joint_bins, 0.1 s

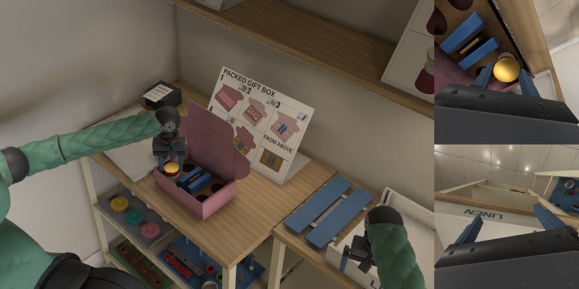R joints -2 81 -7 106 79 -84 16, 598 -673 136, 0 0 -100, -1 100 0, 110. L joints 58 21 -64 85 59 -99 75, 842 15 88, 0 0 -100, -36 93 0, 54. Torso joints 812. Base. Camera -239 -563 1225, 71 27 -65, 36 -93 0

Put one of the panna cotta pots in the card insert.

128 128 128 128 128 128 128 255 128 128 128 128 128 129 128 102 128 128 128 128
